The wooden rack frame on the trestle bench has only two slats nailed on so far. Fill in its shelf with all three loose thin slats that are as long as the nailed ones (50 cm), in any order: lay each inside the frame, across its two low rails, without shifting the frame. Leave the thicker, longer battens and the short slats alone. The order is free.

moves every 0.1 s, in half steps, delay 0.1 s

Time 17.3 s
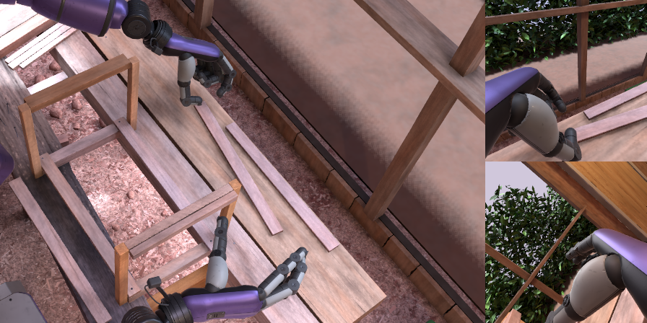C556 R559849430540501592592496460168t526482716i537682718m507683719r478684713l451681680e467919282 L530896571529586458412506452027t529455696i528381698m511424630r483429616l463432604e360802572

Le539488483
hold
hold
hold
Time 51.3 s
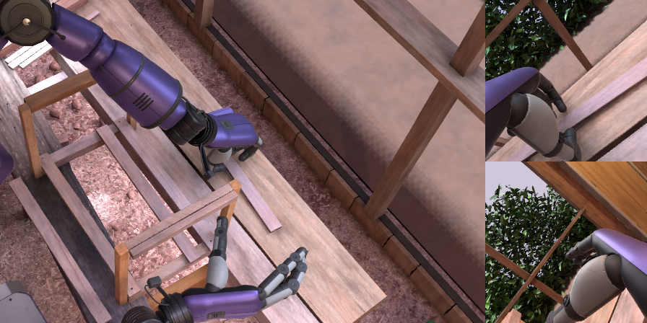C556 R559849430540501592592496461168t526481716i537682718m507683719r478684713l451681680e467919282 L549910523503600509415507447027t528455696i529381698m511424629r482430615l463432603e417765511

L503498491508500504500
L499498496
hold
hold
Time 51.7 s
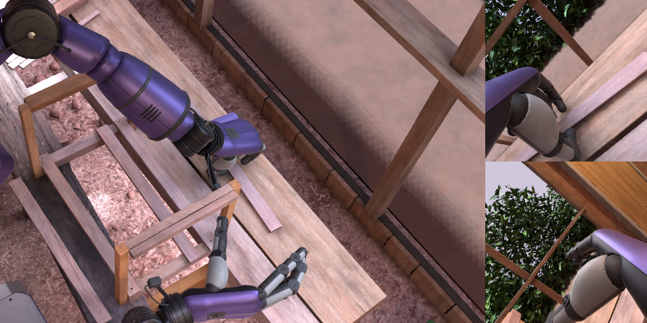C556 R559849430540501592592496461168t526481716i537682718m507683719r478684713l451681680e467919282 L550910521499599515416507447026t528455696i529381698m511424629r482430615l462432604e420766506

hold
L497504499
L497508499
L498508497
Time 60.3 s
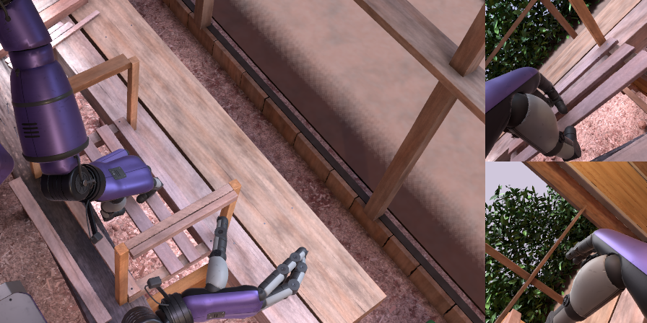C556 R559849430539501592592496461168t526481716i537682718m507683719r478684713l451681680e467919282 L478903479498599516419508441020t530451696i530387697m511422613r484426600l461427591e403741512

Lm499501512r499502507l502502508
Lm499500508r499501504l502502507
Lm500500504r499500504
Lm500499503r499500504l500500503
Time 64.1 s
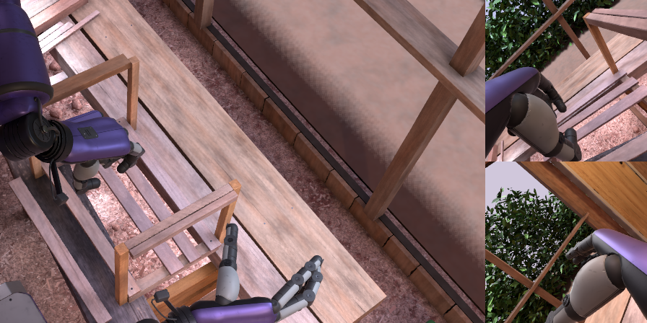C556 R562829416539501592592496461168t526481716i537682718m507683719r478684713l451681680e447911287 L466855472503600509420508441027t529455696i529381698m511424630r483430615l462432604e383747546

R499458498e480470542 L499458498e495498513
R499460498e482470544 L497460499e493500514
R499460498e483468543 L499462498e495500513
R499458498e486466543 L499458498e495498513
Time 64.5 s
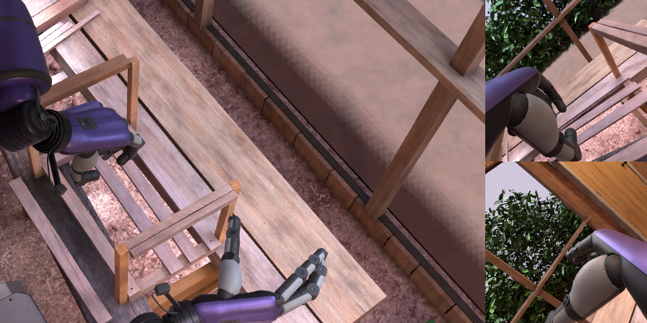C556 R563820416539501592592495461168t526481716i537682718m507683719r478684713l451681680e441904293 L466846472503600509420508441027t529455696i529381698m511424630r483430615l462432604e382744548

R498458497e487466541 L498458497e493498512
R498460497e489464537 L498460497e493496512
R499458498e488464540 L498460497e495498511
R499456498e489462544 L499456498e493498512
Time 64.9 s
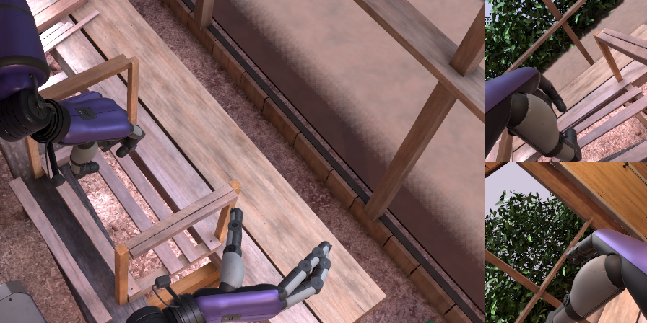C556 R563811416539501592592495461168t526481716i537682718m507683719r478684713l451681680e437897298 L466837472503600509420508441027t529455696i529381698m511424630r483430615l462432604e382740549

R496458498e490462538 L496460498e495498511
R496460498e490462538 L498462497e495498511
R499460498e489462541 L498462497e495500511
R499458498e490460543 L499458498e493500512
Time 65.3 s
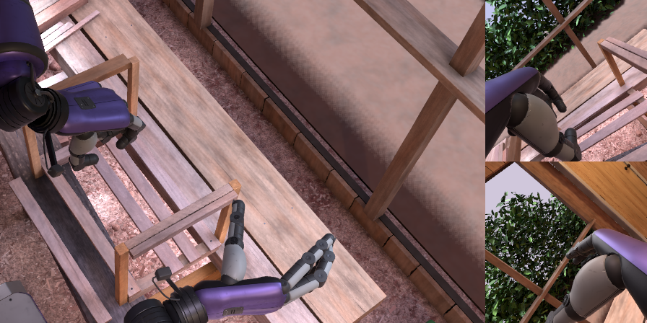C556 R563802416539500592592495461168t526481716i537682718m507683719r478684713l451681680e433889303 L466829472503600509420508441027t529455696i529381698m511424630r483430615l462432604e381737550

R498458497e490460543 L498458497e493502512
R498458497e490460543 L498458497e494504509
R499460498e490460546 L497462499e494506509
R499462498e488460547 L499464498e494512509
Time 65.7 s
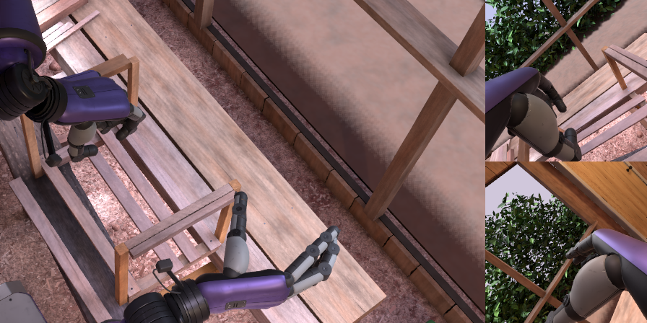C556 R563794416539500592592495461168t526481716i537682718m507683719r478684713l451681680e429880309 L466820472503600509420508441027t529455696i529381698m511424630r483430615l462432604e381735551

R497464499e487460548 L499464498e494518509
R499468498e484460547 L498468497e494522509
R499476498e481464547 L496478498e496528508
R498486497e484478547 L498490497e495542506
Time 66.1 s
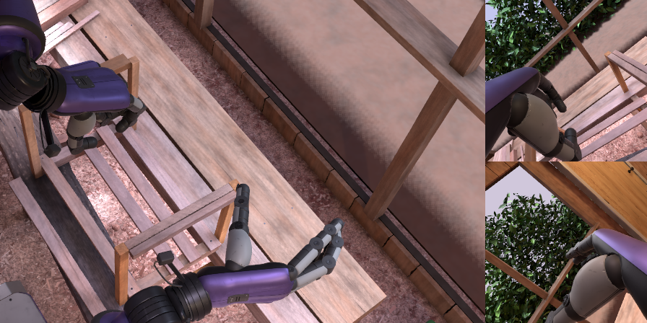C556 R563787416539501592592495461168t526481716i537682718m507683719r478684713l451681680e424872315 L466812472503600509420508441027t529455696i529381698m511424630r483430615l462432604e381736551

R498496497501502502500e493492543 Le496542505
hold
hold
hold
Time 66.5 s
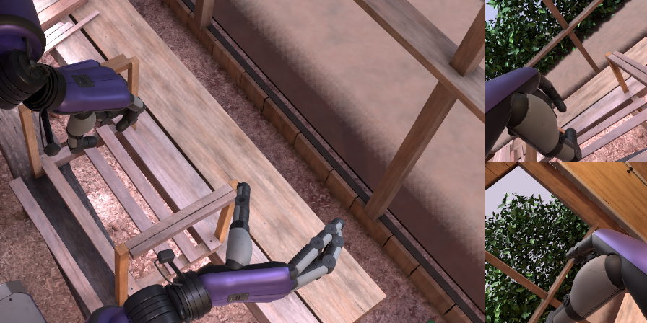C556 R563786416539501592592496461168t526481716i537682718m507683719r478684713l451681680e420869320 L466812472503600509420508441027t529455696i529381698m511424630r483430615l462432604e381742552

hold
L488518493496500498500e483498511
L479542487494500495500e479498515
L468564481492500491500e475532517
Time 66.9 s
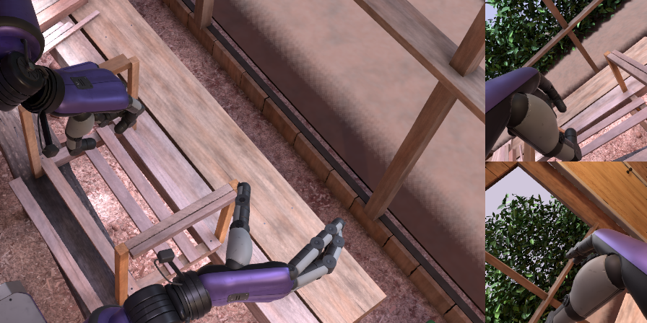C556 R563786416539500592592496461168t526481716i537682718m507683719r478684713l451681680e419869320 L465815471504600508420508441027t529455696i529381698m511424630r483430615l462432604e381741552

L461580475489500491500e470566520
L458592473486500490500e461584524
L456594474486500490500e457586522
L455594473486500490500e453586520
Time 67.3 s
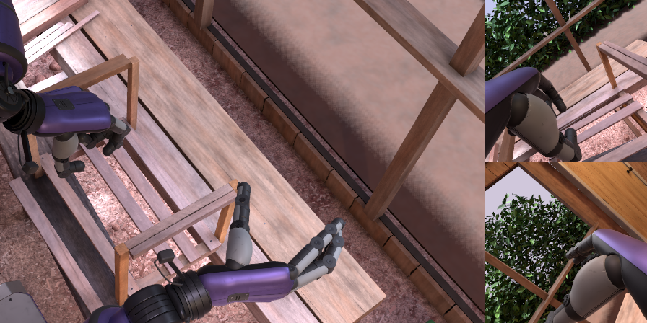C556 R563786416539501592592496461168t526481716i537682718m507683719r478684713l451681680e419869320 L458833466511599499420509440027t529455696i529381698m511424630r483430615l462432604e376751555

L456594472486500490500e449586518
L458596473486500490500e447586512
L456598474486500490500e441582513
L456598474486498490500e437582511
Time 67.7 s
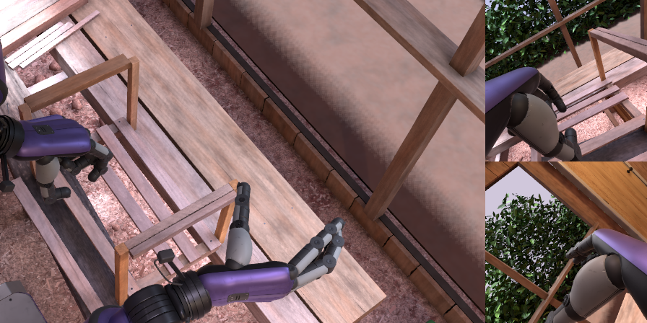C556 R563786416539501592592496461168t526481716i537682718m507683719r478684713l451681680e420869320 L450854460520598490421510439027t529455696i529381698m511424630r483430615l462432604e368769557

L456596474486498490500e435580508
L456598474486500490500e431576506
L456598474486500490500e430570504
L458594478486498490500e432564500
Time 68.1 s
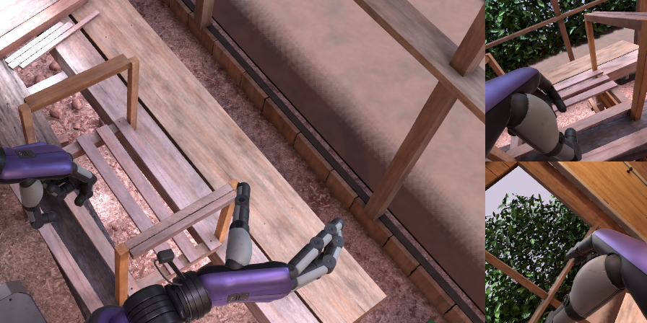C556 R563786416539501592592496461168t526481716i537682718m507683719r478684713l451681680e420869320 L441874454527594481422510438027t529455696i529381698m511424630r483430615l462432604e357788558

L461588478487498492500
L468580481490500492500e429558495
L475570485491500494500e441546495
L483556492e462526497
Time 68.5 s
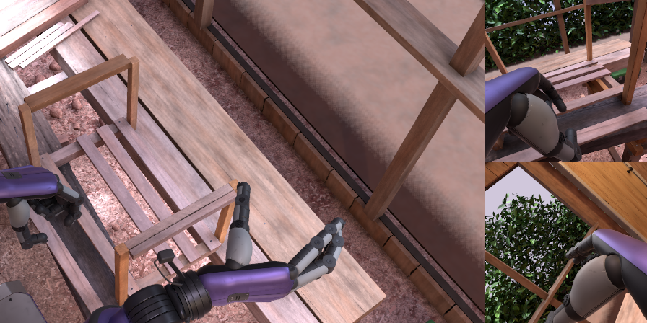C556 R563786416539501592592496461168t526481716i537682718m507683719r478684713l451681680e420869320 L434893449533591474422510438027t529455696i529381698m511424630r483430615l462432604e343803556

L489542495496500498500e480512499
L496522498e492500503
Le501494504
L498498501
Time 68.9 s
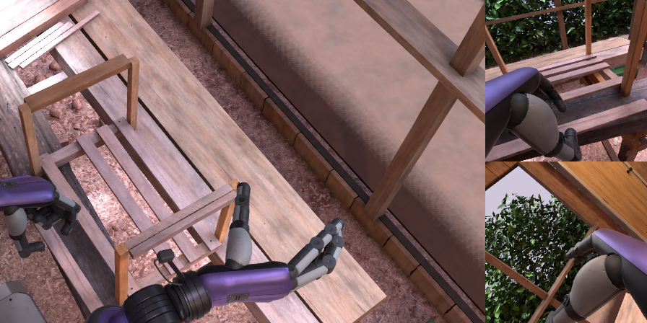C556 R563786416539501592592496461168t526481716i537682718m507683719r478684713l451681680e420869320 L433900448535589471423510437027t529455696i529381698m511424630r483430615l462432604e337809554

hold
hold
Le486504500
Le464518498
Le455526494
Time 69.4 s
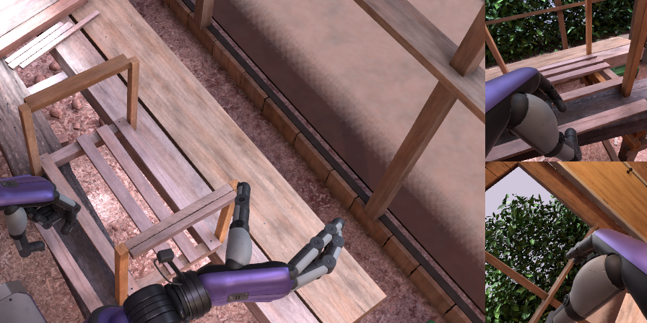C556 R563786416539501592592496461168t526481716i537682718m507683719r478684713l451681680e419869320 L433900448534590471423509437027t529455696i529381698m511424630r483430615l462432604e335810554

Le454528493
Le454528490
Le453526488
Le455526487
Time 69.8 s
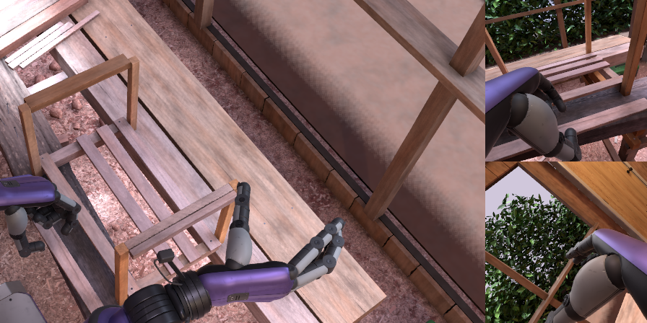C556 R563786416539501592592496461168t526481716i537682718m507683719r478684713l451681680e420869320 L433900448533590471422508438027t529455696i529381698m511424630r483430615l462432604e326817552

Le457526486
Le457526483
Le457526483
Le459526482
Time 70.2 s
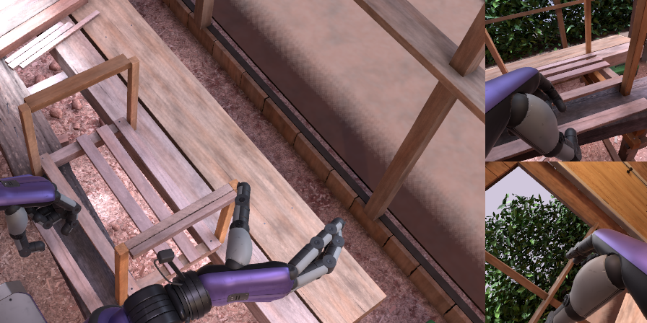C556 R563786416539500592592496461168t526481716i537682718m507683719r478684713l451681680e420869320 L433900448533590471422508438027t529455696i529381698m511424630r483430615l462432604e317823548

Le459526479
L499498498499498496500e461526478
Le463524477
Le464524476
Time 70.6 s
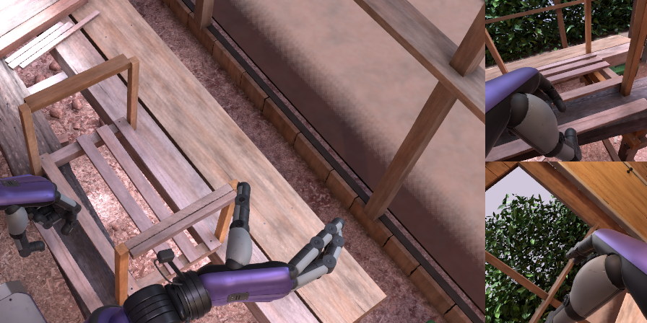C556 R563786416539500592592496461168t526481716i537682718m507683719r478684713l451681680e420869320 L433900448533590471422508438027t529455696i529381698m511424630r483430615l462432604e307829544

Le466524475
Le466524472
Le468524471
Le470524470
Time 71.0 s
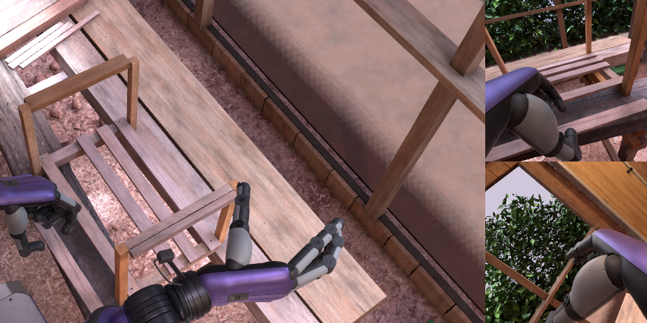C556 R563786416539500592592496461168t526481716i537682718m507683719r478684713l451681680e420869320 L433900448533590471422508437027t529455696i529381698m511424630r483430615l462432604e299834538

L498500497e471524469
Le483516478
hold
hold
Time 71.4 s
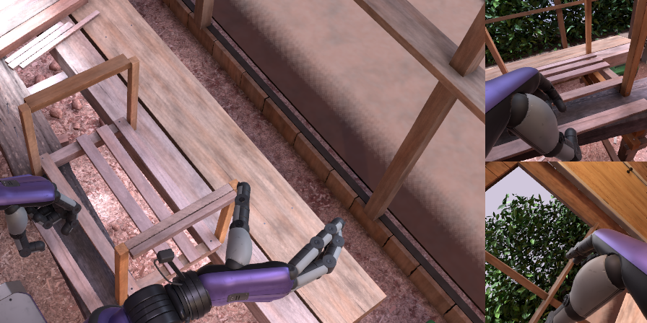C556 R563786416539500592592496461168t526481716i537682718m507683719r478684713l451681680e420869320 L433900448533590471422509437027t529455696i529381698m511424630r483430615l462432604e292839532

hold
L498518497
L498538497
L499546498
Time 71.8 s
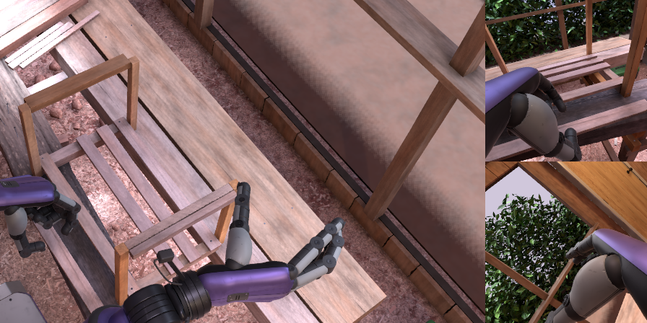C556 R563786416539500592592496461168t526481716i537682718m507683719r478684713l451681680e419869320 L433901448534590471423509437027t529455696i529381698m511424630r483430615l462432604e291840531

L499540498
L499530498e509502499
L497520499e511500502
L497510499500498500500e511500502
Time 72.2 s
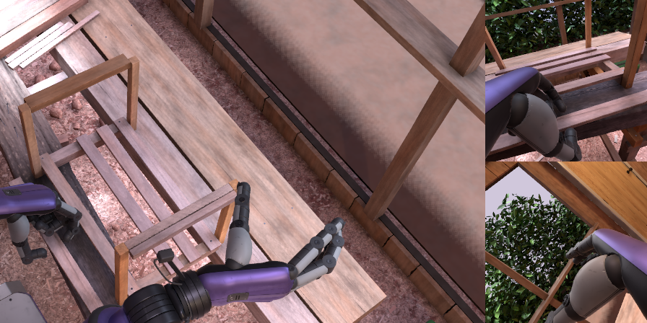C556 R563786416539501592592496461168t526481716i537682718m507683719r478684713l451681680e419869320 L433910447534589471423509437027t529455696i529381698m511424630r483430615l462432604e290841529

hold
hold
Lt500496500i500504500
Lt500495500i500505500
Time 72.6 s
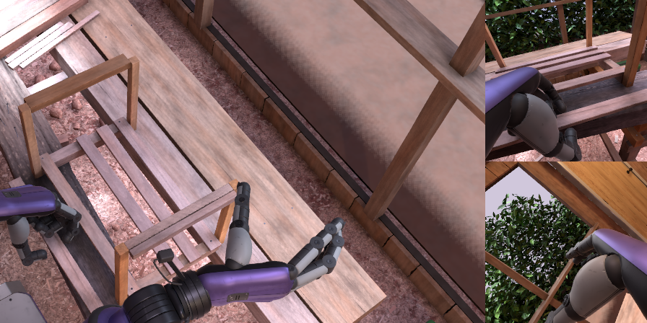C556 R563786416539501592592496461168t526481716i537682718m507683719r478684713l451681680e419869320 L433912448535589471423510436026t529455696i529381698m511424630r483430615l462432604e289842528

hold
Lt500496500i500499500
Lt501495500i500499500
hold
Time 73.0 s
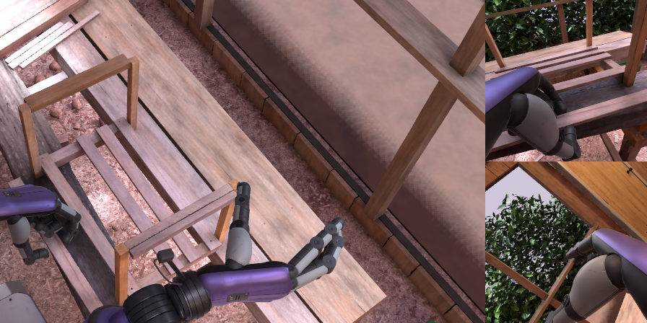C556 R563786416539501592592496461168t526481716i537682718m507683719r478684713l451681680e419869320 L433912448535589471423509436020t529450696i529384698m511424630r483430615l462432604e290842529

Lt500497500
Lt500498500
Lt500498500
Lt500502500i500502500
Lt500498499i501506498m500500497r500500497l501500498
Lt501492497i502511496m500501494r500500495l501499495
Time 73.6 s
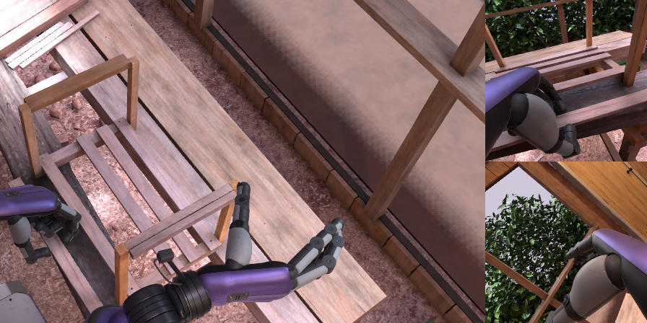C556 R563786416539500592592496461168t526481716i537682718m507683719r478684713l451681680e419869320 L433912448535589471423509436015t530446696i529384698m511424630r483430615l462432604e290842529

Lt501488496i502514495r500500495
Lt501491497i501509497m500500494r500500495l501499496
Lt501490497i501509498m500500494r500499495l501499496
Lt501488496i501509497m500500494r500499495l501499496
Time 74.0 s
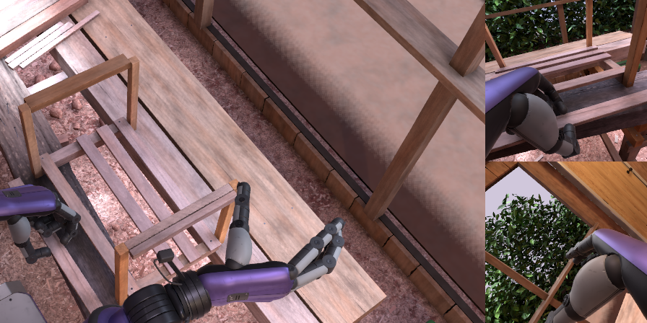C556 R563786416539500592592496461168t526481716i537682718m507683719r478684713l451681680e419869320 L433912448535589471423509436012t529445695i530389696m511425623r483430610l463431599e290842529

Li502510497m500500495r500499495l501499496
Lt502487495i502511496m500500495r499499495l500499496
Lm500500495r499499495l500499496
Lm500499496r499499496l500499496
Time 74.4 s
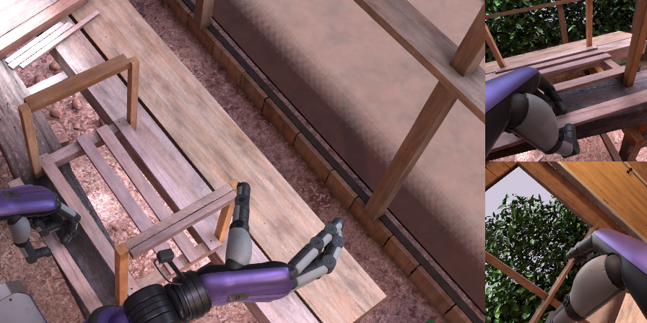C556 R563786416539500592592496461168t526481716i537682718m507683719r478684713l451681680e419869320 L433911448535589471423510436012t529444696i530389696m511424615r483429603l463429593e290842529

Lm500498497r500498497l500499497
hold
Lm500498498r499497499l500499499
hold
hold
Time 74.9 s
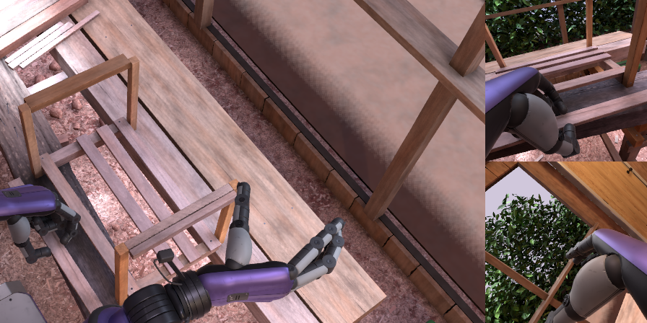C556 R563786416539500592592496461168t526481716i537682718m507683719r478684713l451681680e419869320 L433911448535589471423510436013t529444696i530389696m511422610r482426598l461427589e290842529

L499500498
L499496498
L499492498
L499486498
L499478498
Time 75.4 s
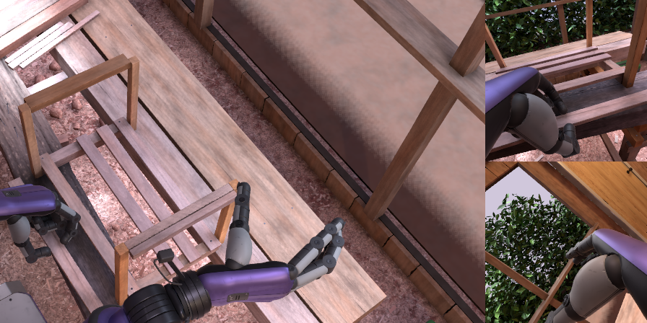C556 R563786416539501592592496461168t526481716i537682718m507683719r478684713l451681680e419869320 L433911448535589471423509436013t529444695i530388697m511421610r482425598l461427589e290841529

L499470498
L499468498
L497472499e519492514
L499484498e518492512
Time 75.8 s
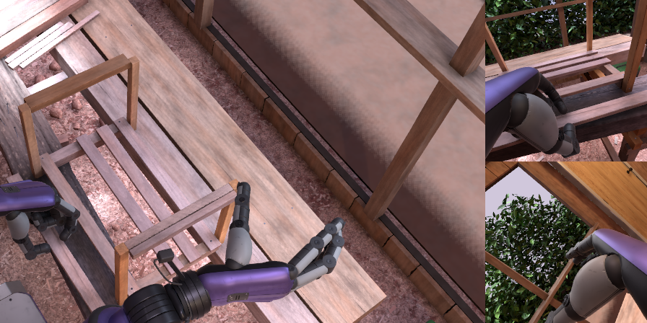C556 R563786416539500592592496461168t526481716i537682718m507683719r478684713l451681680e419869320 L433905448535589471423509436013t530444695i530388697m511421610r482425598l461427589e290841529

Le516494509
hold
hold
L485488510500498500500
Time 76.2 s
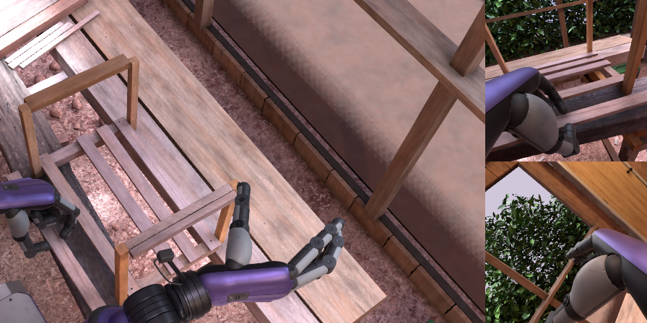C556 R563786416539501592592496461168t526481716i537682718m507683719r478684713l451681680e419869320 L433903448535589471423509436013t530444695i530388697m511421610r482425598l461427589e291840530

L473478524498494501500
L466468535498490501500
L467464540498488501500e481474525
L477462540498486501500e493480522
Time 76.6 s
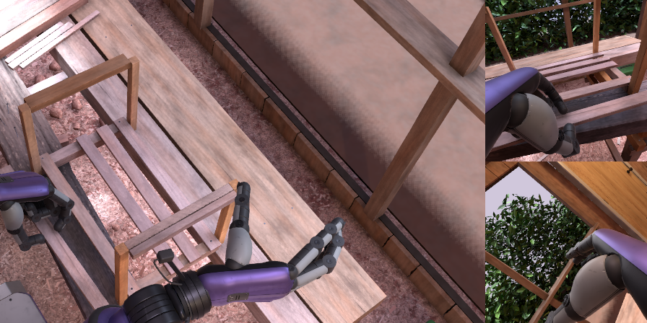C556 R563786416539500592592496461168t526481716i537682718m507683719r478684713l451681680e419869320 L428899452535589472426508433013t530444695i530388697m511421610r482425598l461427589e286838532

L490466536498484501500e507492510
L510472529499480503500e531512496
L532474522501478502500e554528483
L552480508501480502500e580542468
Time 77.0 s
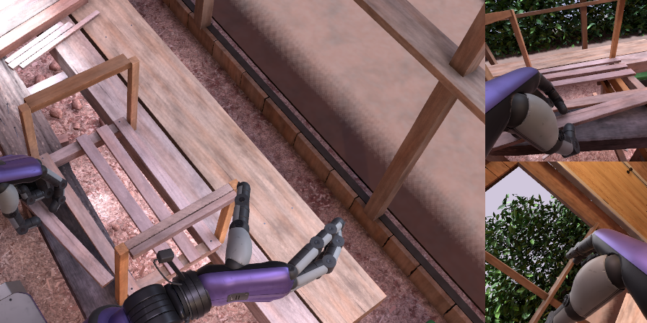C556 R563786416539500592592496461168t526481716i537682718m507683719r478684713l451681680e419869320 L427892461539589474435506424013t530444695i530388697m511421610r482425598l461427589e284836534

L569482494503482501500e597550458
L578488476504488502500e608548453
L581490462e611540453
L578492459503500501500e601528463
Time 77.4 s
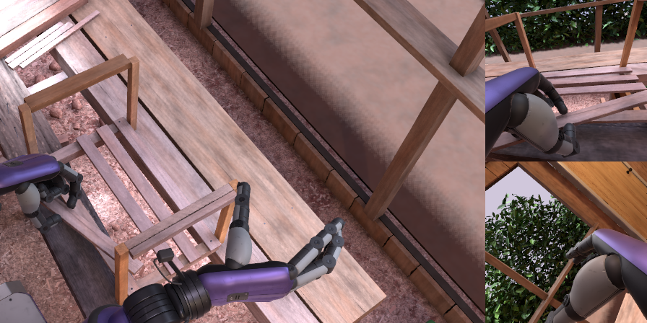C556 R563786416540501592592496461168t526481716i537682718m507683719r478684713l451681680e419869321 L440889461541589479445506417013t530444695i530388697m511421610r482425598l461427589e300846525

L572494463503504501500e587514475
L565496475502510499500e566500494
L559498491501514497500e547488512
L551500511499518496500e526474535
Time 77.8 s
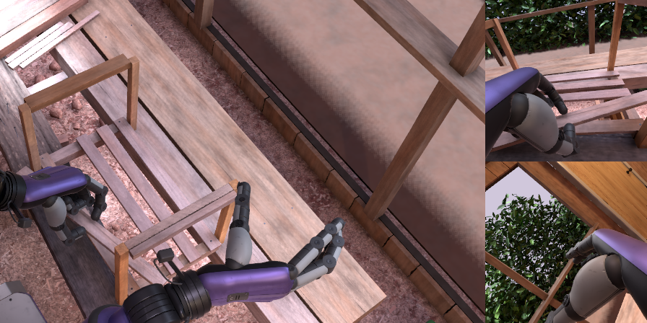C556 R563786416540501592592496461168t526481716i537682718m507683719r478684713l451681680e419869321 L456889453538590480443506418013t530444695i530388697m511421610r482425598l461427589e318850518

L540502531498520497500e507460553
L523504552498522497500e484448569
L510506564498522497500e466442579
L495512567498518497500e456446571
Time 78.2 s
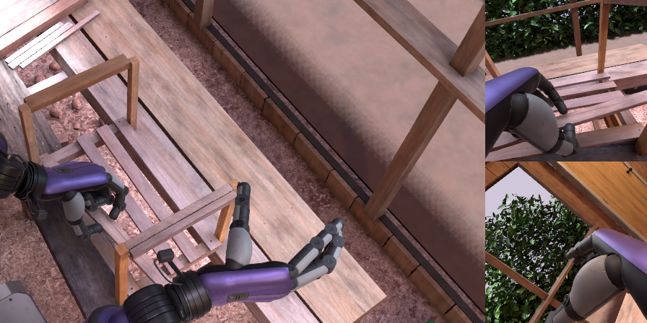C556 R563786416539500592592496461168t526481716i537682718m507683719r478684713l451681680e419869320 L465890458535590475432506427013t530444695i530388697m511421610r482425598l461427589e321843527

L487518562499514496500e453454556
L484528545499508496500e460472534
L488534528499504496500e474488515
L492534513
